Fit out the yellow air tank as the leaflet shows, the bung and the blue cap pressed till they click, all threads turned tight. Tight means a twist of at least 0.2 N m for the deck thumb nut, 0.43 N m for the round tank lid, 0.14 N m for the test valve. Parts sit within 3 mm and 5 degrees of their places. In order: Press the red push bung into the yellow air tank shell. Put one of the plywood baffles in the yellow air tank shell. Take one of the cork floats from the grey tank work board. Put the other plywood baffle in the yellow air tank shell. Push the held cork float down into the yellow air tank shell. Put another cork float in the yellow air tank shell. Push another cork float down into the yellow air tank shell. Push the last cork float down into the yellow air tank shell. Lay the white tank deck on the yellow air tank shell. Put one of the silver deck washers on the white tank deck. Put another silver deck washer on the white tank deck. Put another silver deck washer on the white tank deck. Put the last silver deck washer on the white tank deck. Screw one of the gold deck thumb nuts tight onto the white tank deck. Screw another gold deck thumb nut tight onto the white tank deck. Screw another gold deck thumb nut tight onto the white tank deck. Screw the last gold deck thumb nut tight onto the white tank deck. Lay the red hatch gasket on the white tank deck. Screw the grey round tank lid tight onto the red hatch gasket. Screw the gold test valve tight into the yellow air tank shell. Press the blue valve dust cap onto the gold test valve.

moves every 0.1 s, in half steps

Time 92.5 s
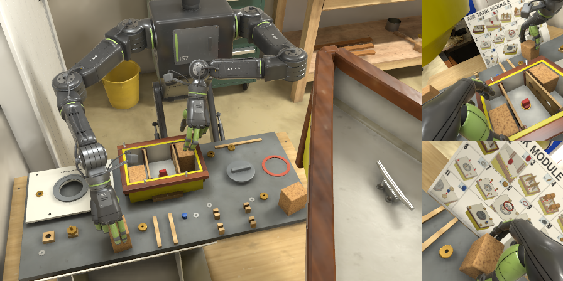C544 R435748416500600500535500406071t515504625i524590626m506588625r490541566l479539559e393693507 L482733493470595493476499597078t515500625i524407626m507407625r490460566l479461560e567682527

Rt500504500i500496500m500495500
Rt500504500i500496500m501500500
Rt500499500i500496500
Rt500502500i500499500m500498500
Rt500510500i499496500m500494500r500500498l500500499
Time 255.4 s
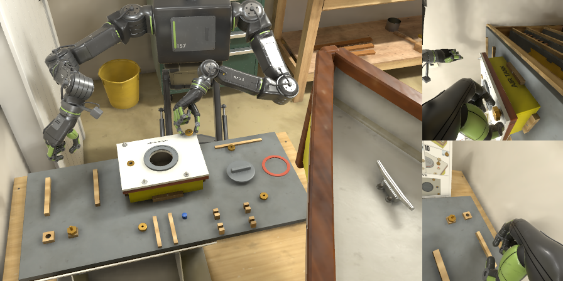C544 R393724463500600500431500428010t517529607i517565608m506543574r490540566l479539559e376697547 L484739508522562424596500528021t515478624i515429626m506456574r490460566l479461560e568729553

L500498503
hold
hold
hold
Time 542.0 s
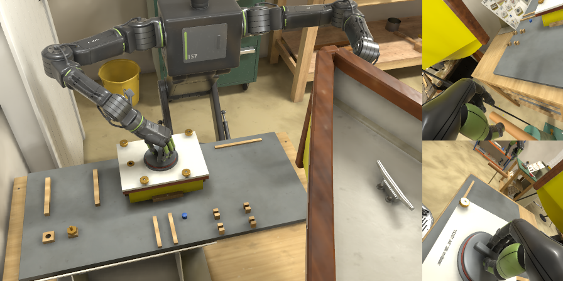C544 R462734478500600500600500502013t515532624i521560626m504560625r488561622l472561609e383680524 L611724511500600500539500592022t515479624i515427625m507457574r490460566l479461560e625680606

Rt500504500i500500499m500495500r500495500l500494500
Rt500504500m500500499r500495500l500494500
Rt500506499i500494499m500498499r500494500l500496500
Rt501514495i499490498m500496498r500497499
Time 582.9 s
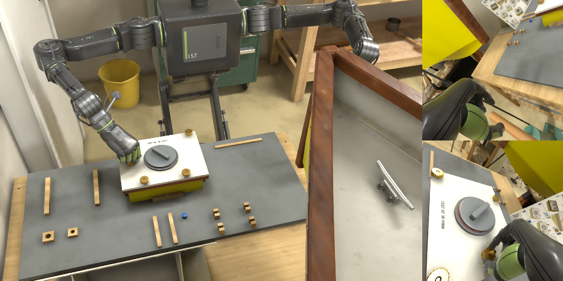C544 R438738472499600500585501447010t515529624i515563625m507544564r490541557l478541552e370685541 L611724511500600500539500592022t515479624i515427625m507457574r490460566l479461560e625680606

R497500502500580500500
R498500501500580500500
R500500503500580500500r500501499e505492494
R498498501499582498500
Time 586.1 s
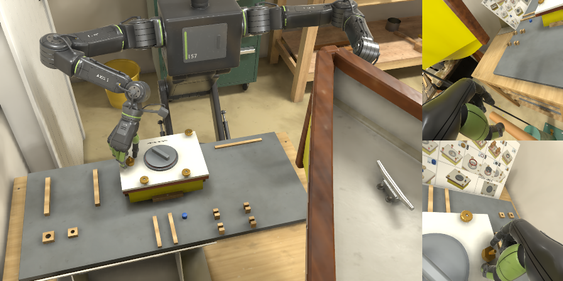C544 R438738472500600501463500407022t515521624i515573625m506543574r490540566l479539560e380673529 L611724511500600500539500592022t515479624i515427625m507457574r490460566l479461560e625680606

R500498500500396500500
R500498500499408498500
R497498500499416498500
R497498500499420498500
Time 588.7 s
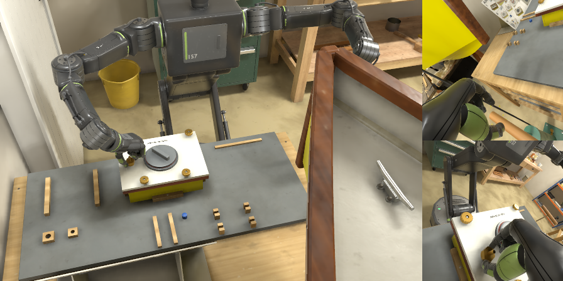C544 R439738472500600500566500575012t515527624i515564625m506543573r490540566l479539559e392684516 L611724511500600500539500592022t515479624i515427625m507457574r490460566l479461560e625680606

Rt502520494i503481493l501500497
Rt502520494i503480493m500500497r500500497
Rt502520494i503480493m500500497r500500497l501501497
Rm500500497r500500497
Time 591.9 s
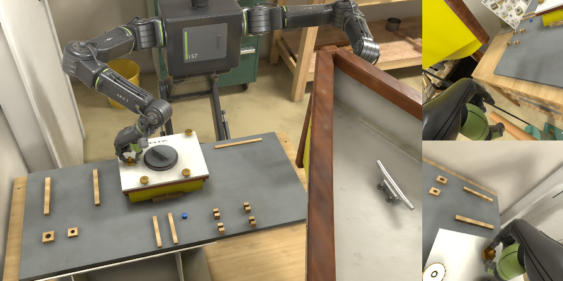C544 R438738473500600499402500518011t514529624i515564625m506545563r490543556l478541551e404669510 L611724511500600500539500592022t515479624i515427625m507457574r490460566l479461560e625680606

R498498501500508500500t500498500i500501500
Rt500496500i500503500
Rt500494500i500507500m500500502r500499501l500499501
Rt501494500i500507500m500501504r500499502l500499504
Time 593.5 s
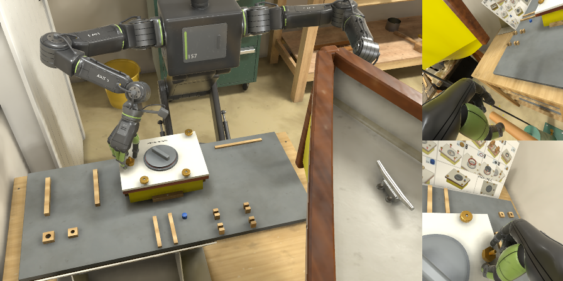C544 R438738472500600501462501408021t515522624i515572626m506543574r490541566l479539559e382671527 L611724511500600500539500592022t515479624i515427625m507457574r490460566l479461560e625680606

R498498501498392501500
R497498500497402500500
R497498500499410498500
R499498498500416497500
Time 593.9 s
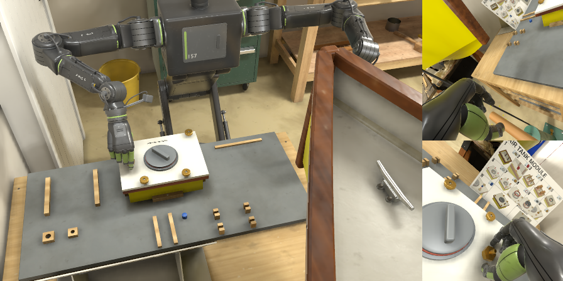C544 R438738472499600500533500406021t515522624i515572626m506543574r490541566l479539559e371680541 L611724511500600500539500592022t515479624i515427625m507457574r490460566l479461560e625680606

R500496500500422497500
R500498500500426500500
R499498498500426500500
R500498500499424498500
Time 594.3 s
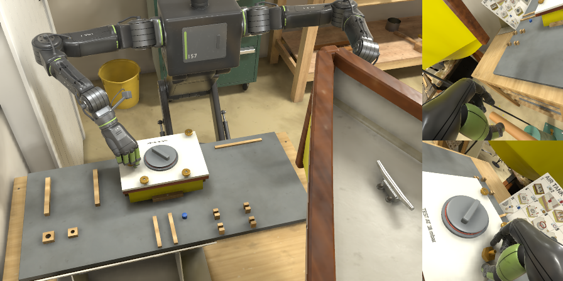C544 R438738472499600500578500438021t515522624i515572626m506543574r490541566l479539559e370681543 L611724511500600500539500592022t515479624i515427625m507457574r490460566l479461560e625680606

R500498500499426498500t500505500i500495500e513506474
R501498502500434500500i500494500
R500498503500444500500i500494500
R500496503500466500500t500504500i500494500
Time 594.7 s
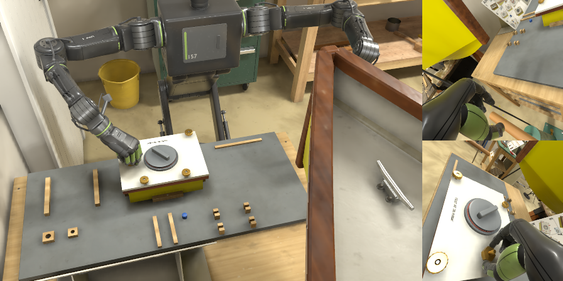C544 R438738472500600500598500478014t515526624i515566626m506543574r490541566l479539559e373682537 L611724510500600500539500592022t515479624i515427625m507457574r490460566l479461560e625680606

Rt500504500i500494500
R500498503t500499500i500498499
Rt501507498i501491497m500500499
Rt502515496i503484495m500500497r500500497l500500497
Rt502521493i503479492l501500497
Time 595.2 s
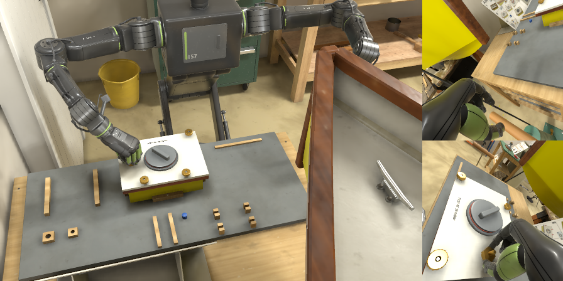C544 R438738472500600500598500480011t515528624i515563625m506543573r490541565l479539559e374682536 L611724511500600500539500592022t515479624i515427625m507457574r490460566l479461560e625680606

R498498501500502500500m500500497r500500497
R498498501500522500500t502521494i504479493m500500497r500500497l501501498
R498498501500546500500m500500497l500500498
R497498502500564500500m500500497r500500497l500500498
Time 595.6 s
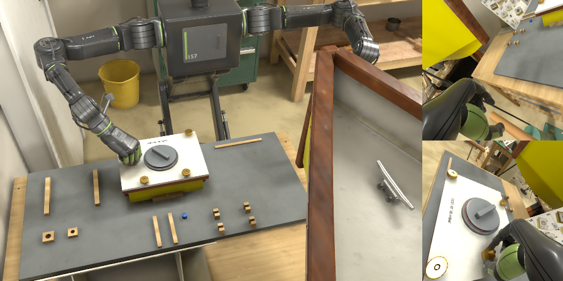C544 R438738472500600500593500464010t514529624i516563626m507544569r490541561l479540555e372682538 L611724511500600500539500592022t515479624i515427625m507457574r490460566l479461560e625680606

R497500502500572500500m500500497r500500497l500500498
R498500501500574500500
R500500503500576500500t504520494i502479492m500500497r499501498l500501498
R498500504499576498500
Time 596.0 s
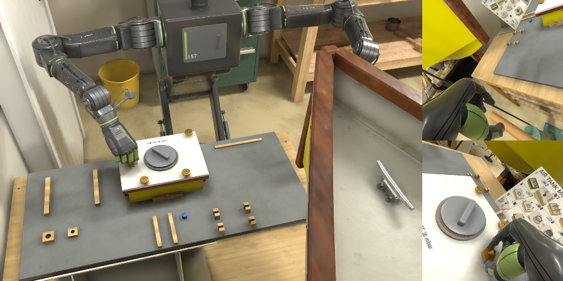C544 R438738472500600500561501421010t514529624i517563626m507544565r490541558l479540553e369683543 L611724511500600500539500592022t515479624i515427625m507457574r490460566l479461560e625680606

R498500504500578500500
R500500503500586500500t504520493m500501498r500501499l500501499
R500500503500592500500
R500500503500584500500
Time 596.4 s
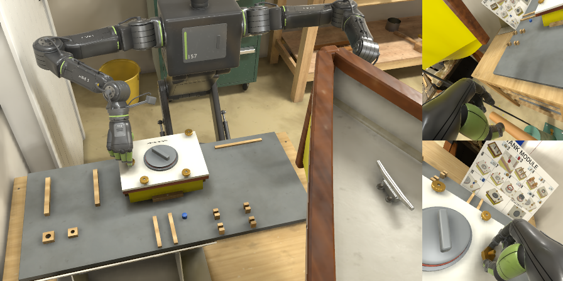C544 R438738472500600500503500400010t515529624i516563626m507545563r490542557l478541552e372682538 L611724511500600500539500592022t515479624i515427625m507457574r490460566l479461560e625680606

R500500503500566500500r500501499
R500498503501550502500
R500498503503536500500
R500500503503520500500
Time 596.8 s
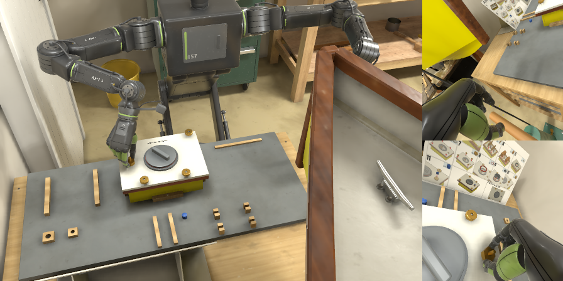C544 R438738472500600500464500407010t515529624i516563626m507545562r490543556l478542551e378680530 L611724511500600500539500592022t515479624i515427625m507457574r490460566l479461560e625680606

hold
R500498503500502500500
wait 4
R501500502
hold
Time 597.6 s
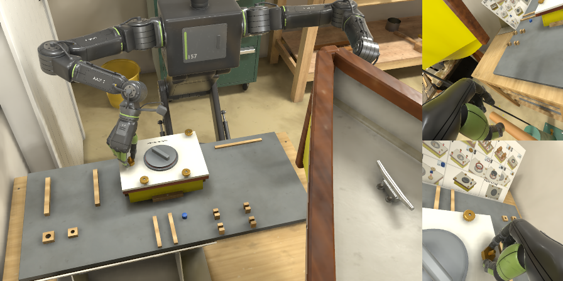C544 R438738472500600500461500408010t515529624i516563626m507545562r490543556l478542551e379680529 L611724511500600500539500592022t515479624i515427625m507457574r490460566l479461560e625680606

hold
R501500502500510500500t505525491i504475489m500500501
R501498502500520500500t507539481i507462479r500500501
R501498502500528500500t508545475i509456472
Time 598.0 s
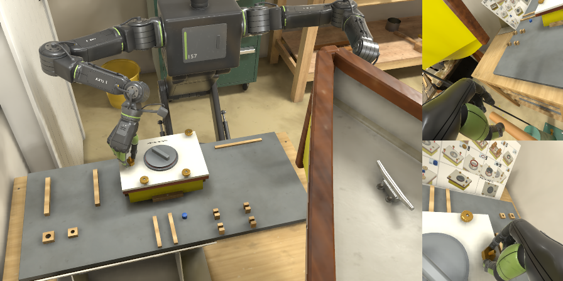C544 R438738472500600500453500412009t515529624i516563625m507545563r490543556l478542551e380679527 L611724511500600500539500592022t515479624i515427625m507457574r490460566l479461560e625680606

R501498502500530500500t508547474i510455471r500501500
R500498503500528500500t509546474
R498498501500520500500m500500499
R498498501500512500500e509492492
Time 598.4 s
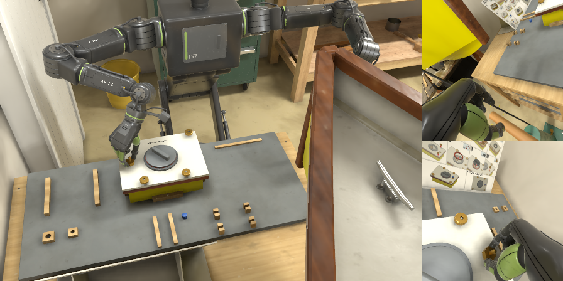C544 R438738473500600500438500421008t513531623i516564625m507545563r490543556l478542551e384679523 L611724511500600500539500592022t515479624i515427625m507457574r490460566l479461560e625680606

hold
Rt511544475i511453470
hold
hold
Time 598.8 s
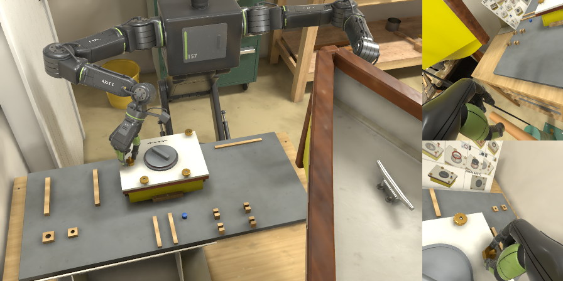C544 R438738473500600500438500422008t513531623i515564625m507545562r490543556l478542551e384678523 L611724511500600500539500592022t515479624i515427625m507457574r490460566l479461560e625680606

hold
R498498501500512500500
R498498501500524500500
R498498501500526500500
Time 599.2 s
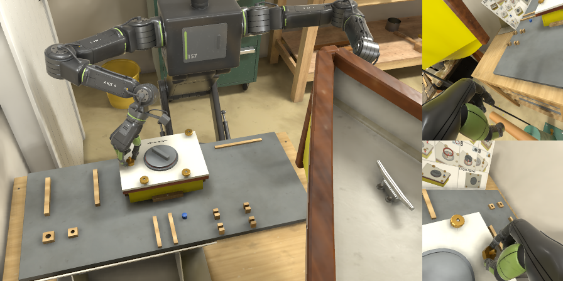C544 R438738473500600500431500427008t513531623i515564625m507545562r490543556l478542551e386678521 L611724511500600500539500592022t515479624i515427625m507457574r490460566l479461560e625680606

R498498501502522499500
R498498501500514500500
hold
hold
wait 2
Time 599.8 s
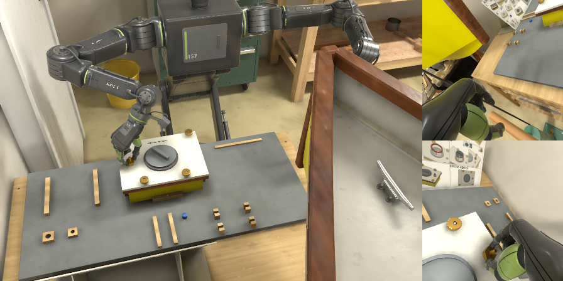C544 R438738472500600500424500434008t512531623i515564625m507545562r490543556l478542551e388678519 L611724511500600500539500592022t515479624i515427625m507457574r490460566l479461560e625680606

R496498501
Rt513544474i511453471
hold
R496498501
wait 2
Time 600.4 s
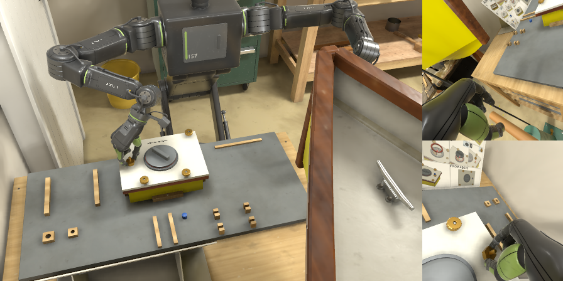C544 R438738473500600500425500434008t513531623i515564625m507545562r490543556l478542551e388678519 L611724511500600500539500592022t515479624i515427625m507457574r490460566l479461560e625680606

R496498501502510499500
R496498501500516500500
R496498501500512500500
hold
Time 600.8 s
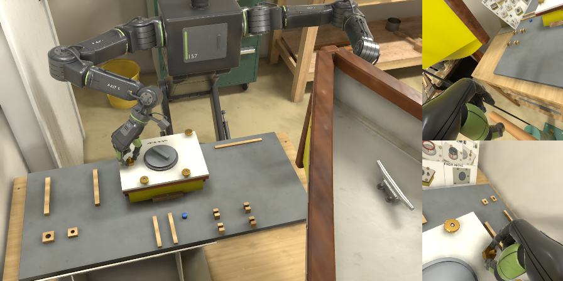C544 R438738473500600500420500440009t513531623i516564625m507545562r490543556l478542551e389678518 L611724511500600500539500592022t515479624i515427625m507457574r490460566l479461560e625680606

hold
Rt507525491i504473490
Rt500501500i500499500
Rt499498500i497503500
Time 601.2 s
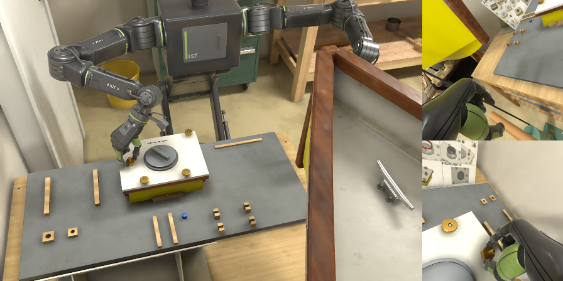C544 R438738473500600500420500440011t514528624i519564626m507545562r490543556l478542551e389678519 L611724511500600500539500592022t515479624i515427625m507457574r490460566l479461560e625680606

Rt498497499i494505499
Rt500492499i498509499m500499503r500499502l500499501
Rt502492500i499508500m500499507r500497504l500499504
Rt502495501i500503501m500498507r500499503l500499503
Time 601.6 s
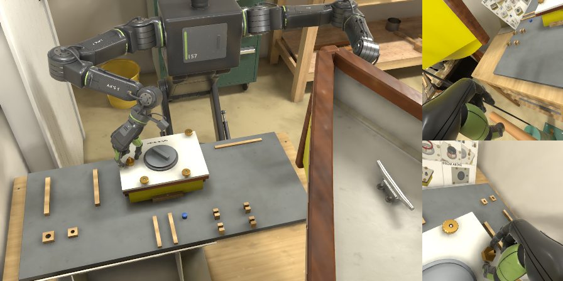C544 R438738472500600500420500440023t514521624i515573625m507543567r490541559l478540554e389678518 L611724511500600500539500592022t515479624i515427625m507457574r490460566l479461560e625680606

Rt501499501m500500506r500497504l501499505
R500490503m500500505r500498504
R498474501t501501500l501499504
R498462501i499500500r500500502l500500502
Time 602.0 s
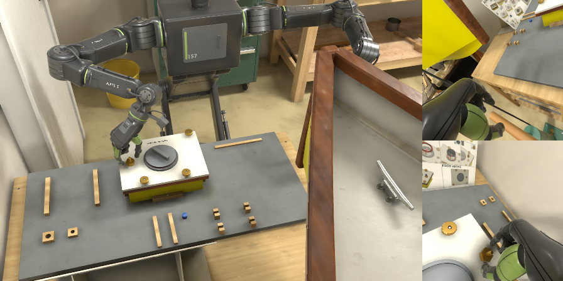C544 R438735472500600500420500440022t515521624i516572626m507543573r490539564l479539559e389677519 L611724511500600500539500592022t515479624i515427625m507457574r490460566l479461560e625680606

R498458501r500500502e501478504
R500466503l500500501
Rr500501501
Rm499501501r500501501
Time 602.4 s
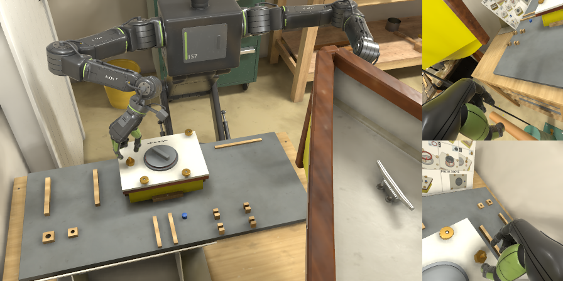C544 R438729473500600500420500440022t515521624i515573626m507543573r490540565l479539560e389674519 L611724511500600500539500592022t515479624i515427625m507457574r490460566l479461560e625680606

hold
hold
R514492488500494500500t500504500i500495499
R534486472500484500500
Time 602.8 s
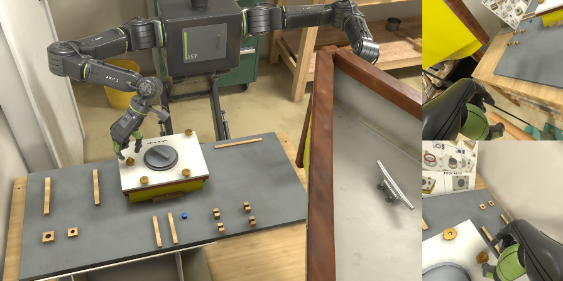C544 R440729470500600501422500438019t515523624i515570625m506544574r490540566l479539560e390674519 L611724511500600500539500592022t515479624i515427625m507457574r490460566l479461560e625680606

R551482457500468500500t500504500i500496500
R563478447500454500500t500509498i501490498m500500499r500500499l500500499
R574480439499444498500t500501500i500499500m501500500r499500500l501500500
R578490434497440500500t500510498i501490497m500500499r500500499l500500499e537494477
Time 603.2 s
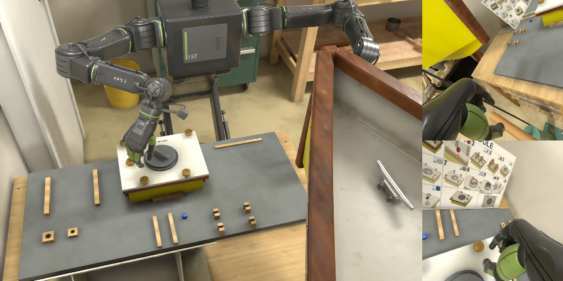C544 R455725458500600501449501414011t515529623i515565625m506544574r490540566l479539559e397672514 L611724511500600500539500592022t515479624i515427625m507457574r490460566l479461560e625680606

R576516435497438500500t499497501i499504501m500500501r500500501l500500501e537502477
R573542440499436498500t500496501
R561568448499436498500
R551580457499440498500
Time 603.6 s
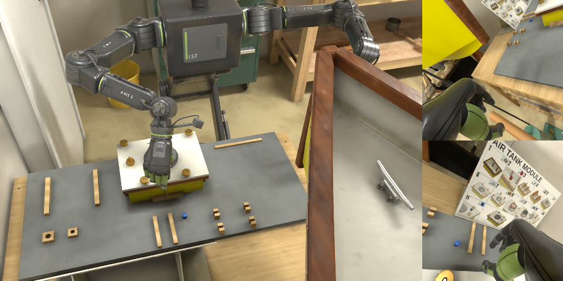C544 R470736445499600501493501400014t515526624i515567625m506544575r490540566l479539560e405676508 L611724511500600500539500592022t515479624i515427625m507457574r490460566l479461560e625680606

R538574467498448497500i500501500l500500499
R529562475498456497500
R522548482497468500500
R517536486497480500500e514518493
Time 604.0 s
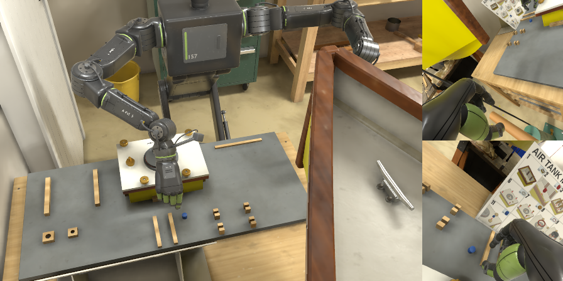C544 R476749440499600500522500402015t515526624i515568625m506544575r490540566l478539559e408684506 L611724511500600500539500592022t515479624i515427625m507457574r490460566l479461560e625680607

R512528489499490498500e519508492
R509520492e515508494 Le500502500
R503512498
hold
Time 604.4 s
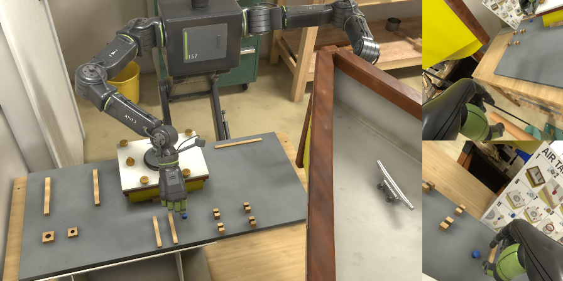C544 R478752438500600500524500403015t515526624i515568625m506544575r490540566l478539559e411685505 L611724511499600500539500592022t515479624i515427625m507457574r490460566l479461560e625680607

hold
hold
R506512501
R512526499
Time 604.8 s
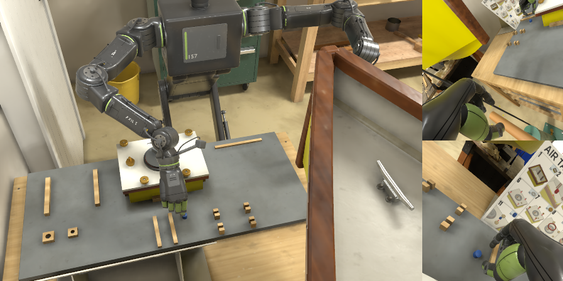C544 R479755438500600500524500403015t515526624i515568625m506544575r490540566l478539559e411686505 L611724511500600500539500592022t515479624i515427625m507457574r490460566l479461560e625680607

R513534501
R508534501
R504528502
R498520501
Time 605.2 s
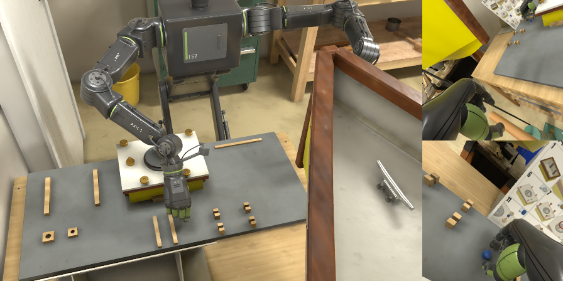C544 R481762438500600500524500403015t515526624i515568625m506544575r490540566l478539559e414690504 L611724511500600500539500592022t515479624i515427625m507457574r490460566l479461560e625680607

R498514501
R498510501
hold
hold
R498496501
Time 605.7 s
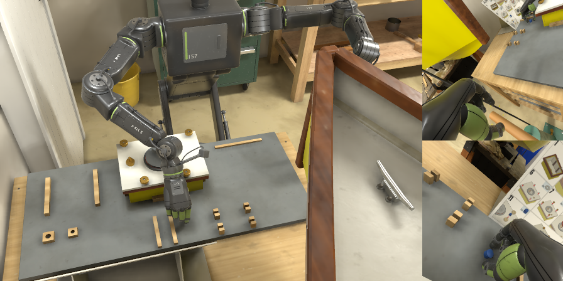C544 R481763438500600500524500403015t515525624i515567625m506544575r490540566l478539559e415691503 L611724511500600500539500592022t515479624i515427625m507457574r490460566l479461560e625680607

R498492501
hold
hold
Rt500505500i500496500
